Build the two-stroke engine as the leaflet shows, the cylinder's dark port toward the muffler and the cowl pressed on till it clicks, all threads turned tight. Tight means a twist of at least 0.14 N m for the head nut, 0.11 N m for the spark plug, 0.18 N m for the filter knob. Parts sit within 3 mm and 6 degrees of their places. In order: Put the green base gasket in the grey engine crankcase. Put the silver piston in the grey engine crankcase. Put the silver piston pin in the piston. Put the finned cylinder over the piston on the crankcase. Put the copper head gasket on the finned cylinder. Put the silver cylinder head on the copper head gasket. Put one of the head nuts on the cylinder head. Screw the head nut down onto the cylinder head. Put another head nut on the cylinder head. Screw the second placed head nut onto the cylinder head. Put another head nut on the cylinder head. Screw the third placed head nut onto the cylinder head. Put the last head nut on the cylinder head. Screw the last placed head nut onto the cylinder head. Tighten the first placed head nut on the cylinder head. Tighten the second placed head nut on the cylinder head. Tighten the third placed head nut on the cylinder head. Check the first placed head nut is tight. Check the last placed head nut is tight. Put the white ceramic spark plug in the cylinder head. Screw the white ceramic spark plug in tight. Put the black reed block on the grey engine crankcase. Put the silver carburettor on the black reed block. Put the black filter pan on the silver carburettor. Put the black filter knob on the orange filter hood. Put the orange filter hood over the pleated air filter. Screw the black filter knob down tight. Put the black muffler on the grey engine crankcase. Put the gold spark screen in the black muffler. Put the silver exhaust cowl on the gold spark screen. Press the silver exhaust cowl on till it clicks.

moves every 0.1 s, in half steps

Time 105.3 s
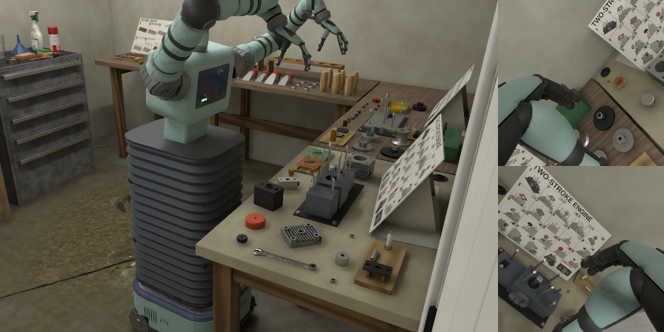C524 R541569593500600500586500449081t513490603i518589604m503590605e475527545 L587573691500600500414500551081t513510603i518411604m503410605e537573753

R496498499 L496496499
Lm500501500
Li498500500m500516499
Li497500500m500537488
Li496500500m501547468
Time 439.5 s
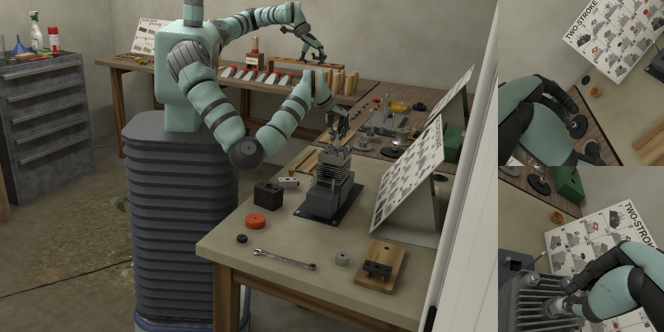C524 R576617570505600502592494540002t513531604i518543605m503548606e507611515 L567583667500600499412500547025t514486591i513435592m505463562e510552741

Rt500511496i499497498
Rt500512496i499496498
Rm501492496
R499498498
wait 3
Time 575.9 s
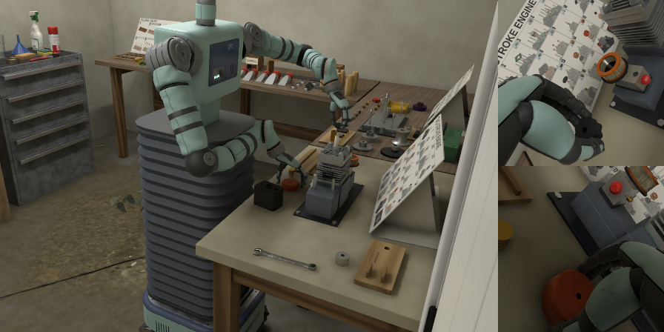C524 R546669594500600500598500478069t513499605i518580605m503581605e474629542 L589626626500600500439500579023t513478605i518443605m503442605e564583718

Rt500505500i500496500m500495500
Ri500496500m500495500
R496498499500502500500t500504500i500496500m500495500
R496498499500500500500t500505500i500496500m500495500
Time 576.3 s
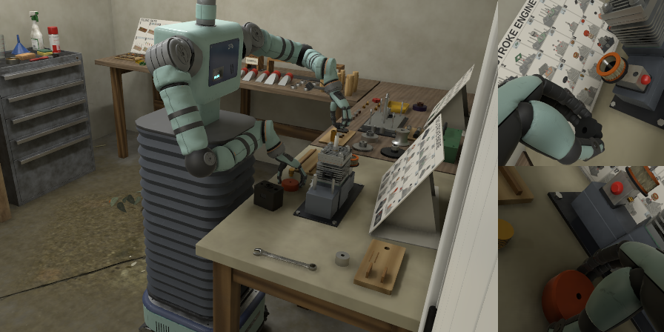C524 R546669594500600500598500478060t513503605i518576605m503575605e474629542 L589626626500600500439500579023t513478605i518443605m503442605e564583718

Ri500496500m500495500
Rt500499500i500496500m500500501
Rt500501500i501500500
Rt500508500i500497500m500498500
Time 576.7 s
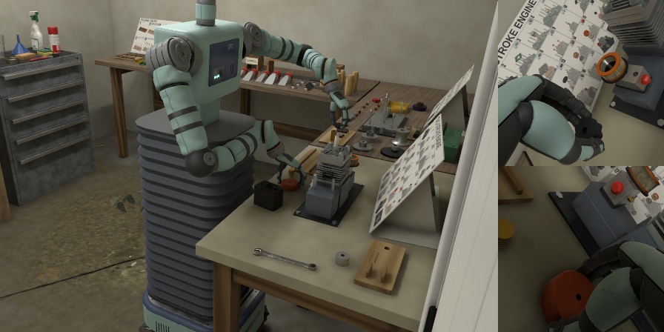C524 R546669594500600500598500479057t513504605i518573605m503574606e475629542 L589626626500600500439500579023t513478605i518443605m503442605e564583718

Rt500515499i500493500m500495499
R501492498t501518499i499490500m500493499 L499496504
R505466497i499489500 L509496524
R511436499500498500500t501517498i499488499m500492499e518492501 L520498544
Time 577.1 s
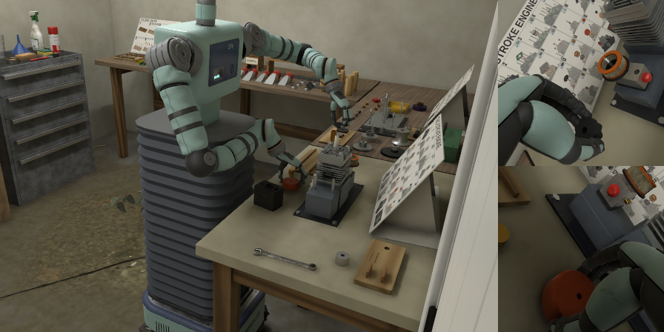C524 R547666594500600500598500479053t513507605i518572606m503573605e475629542 L590626628500600500439500579023t513478605i518443605m503442605e563581720

R521418500e532488506 L524498553
R531410501500498500500 L524496551498500499500
R534408500500498500500 L521496542
R534406498500498500500e549482519 L515496532
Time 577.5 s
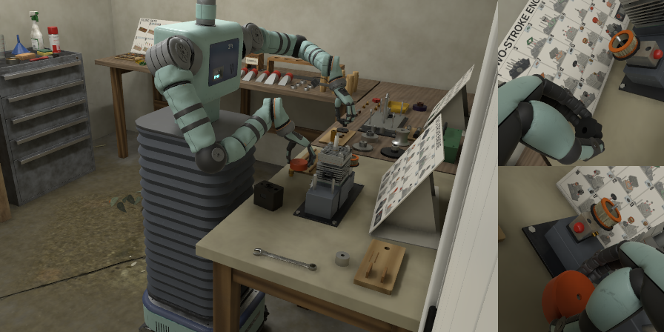C524 R553647594500600500598500481053t513506604i517571605m503572605e483626545 L595626639500600499439501579023t513478605i518443605m503442605e558575728

R532406497500496500500e565460499 L506496514
R535408496e578438478
R543412496498498499500e585418469
R551420497500496500500e581406468 L498498499
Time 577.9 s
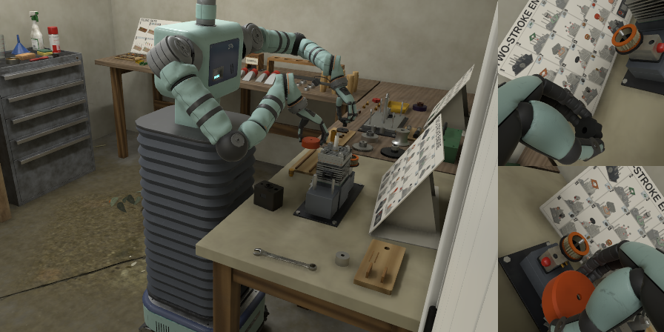C524 R562627593500600500599500483053t513506604i517571605m503572605e499614542 L597626641500600499439501579023t513478605i518443605m503442605e557573729

R568442498500496500500e563420484
R582468498501494498500e547442504
R582504498501494498500e537450503
R578536497501494498500e527466508
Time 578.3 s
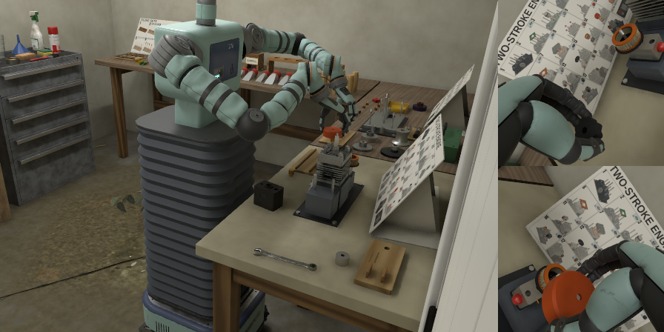C524 R580621593499600500599501487053t513506604i517571605m503572605e511598541 L597626642500600499439501579023t513478605i518443605m503442605e557573729

R569546494e518486518
R558546495501496496500
R540540498501496496500
R522532496
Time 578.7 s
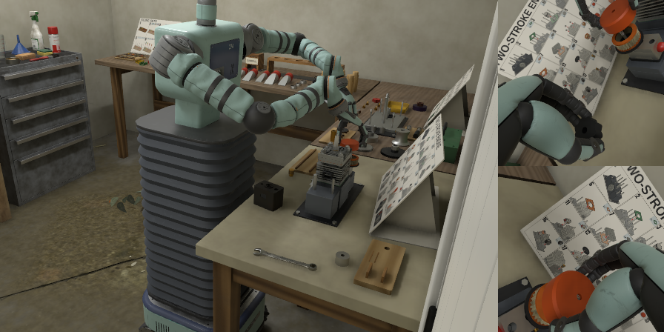C524 R593631592499600500599501490053t513506604i517571605m503572605e514596545 L597626641500600499439500579023t513478605i518443605m503442605e557573729

R509518499501498498500
hold
L496496499
hold
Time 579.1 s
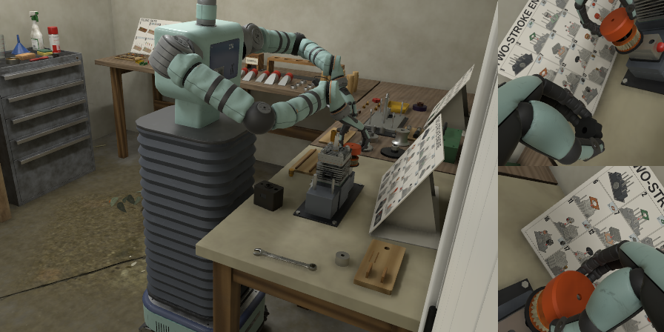C524 R595634592500600500600500491053t513506604i517571605m503572605e514596546 L597626641500600499439501579023t513478605i518443605m503442605e557573729

hold
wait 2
L497498497t502488497i500509497m500503499
hold
L496496499
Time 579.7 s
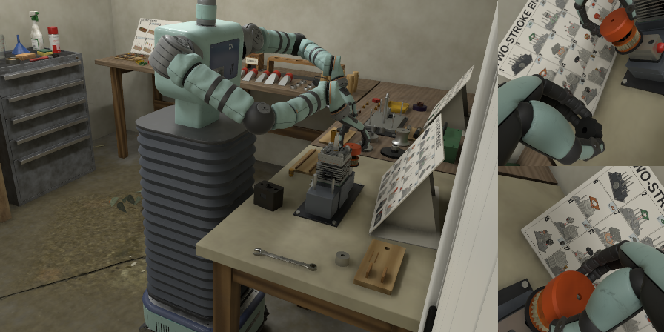C524 R595634592500600500600500491053t513506604i517571605m503572605e514596546 L597626641500600499439500579023t513478605i518443605m503442605e557574729

hold
hold
R496502499
R497508497502500499500
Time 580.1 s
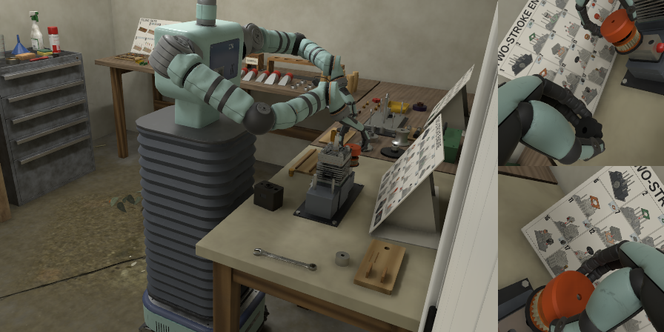C524 R595635592500600500600500491053t513506604i517571605m503572605e514597546 L596626641500600499439501579023t513478605i518443605m503442605e557574729

R497512497
R496512499
R498506501
R498500499
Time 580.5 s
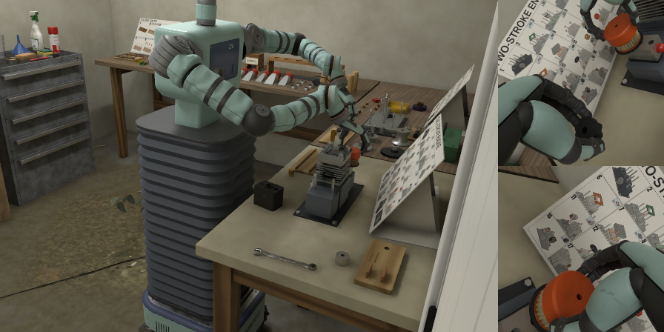C524 R595637592500600501600500491053t513506604i517571605m503572605e514598546 L596626641500600499439500579023t513478605i518443605m503442605e557574729

R496498499t500518498i500490499m501494499
hold
hold
R496500499
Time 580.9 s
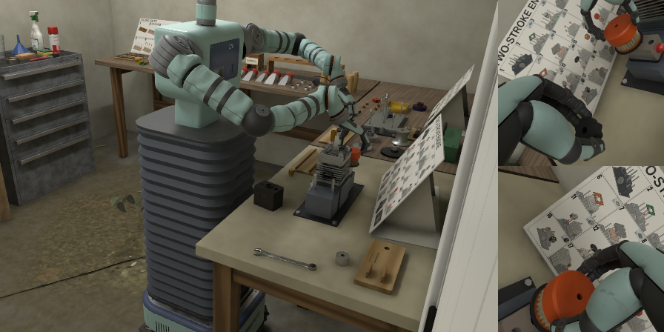C524 R595637592500600501600500491053t512506604i518572605m503573605e513598546 L596626641500600499439500579023t513478605i518443605m503442605e557574729

R496502499
R496504501
R496504501
hold
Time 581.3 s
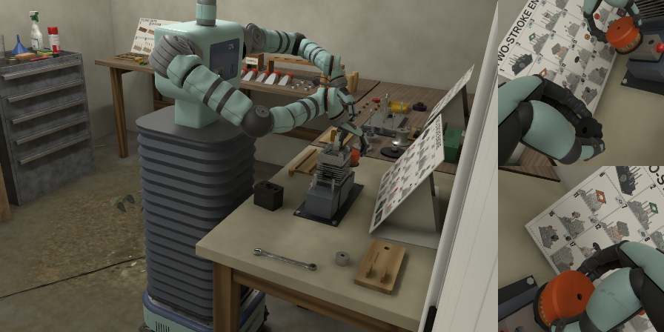C524 R594639592500600501600500491053t512506604i518572605m503573605e513599546 L596626641500600499439501579023t513478605i518443605m503442605e557574729

R498498499
hold
hold
R499502498
R499506498
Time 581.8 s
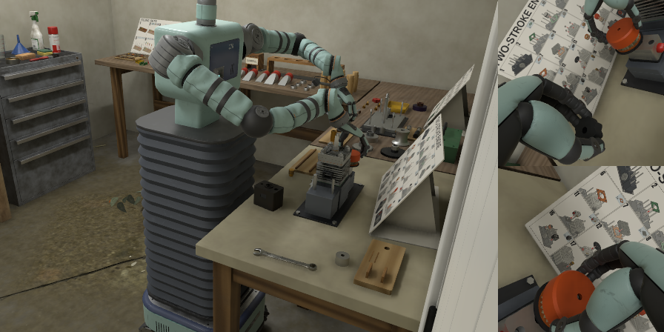C524 R595640592500600501600500491053t512506604i518572605m503573605e513599546 L596626641500600499439501579023t513478605i518443605m503442605e557574729

hold
R498498499t502518498
hold
hold
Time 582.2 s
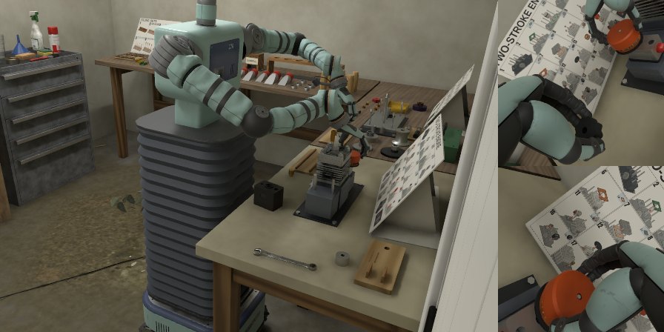C524 R595640592500600501600500491053t513507604i518572605m503573605e513599546 L596626641500600499439500579023t513478605i518443605m503442605e557574729

hold
R496500499
R496504501
R496506501
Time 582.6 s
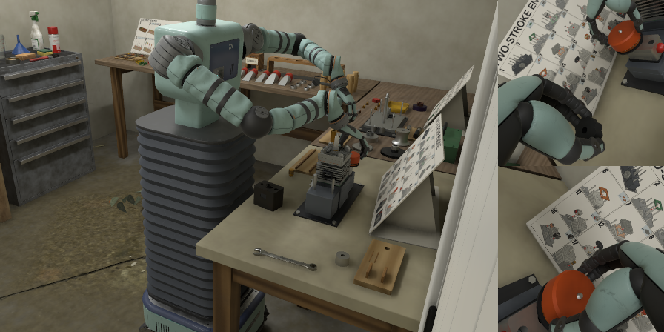C524 R595641592500600501600500491053t513507604i518572605m503573605e513600547 L596626641500600499439500579023t513478605i518443605m503442605e557574729

R496506499
hold
R498500499
hold
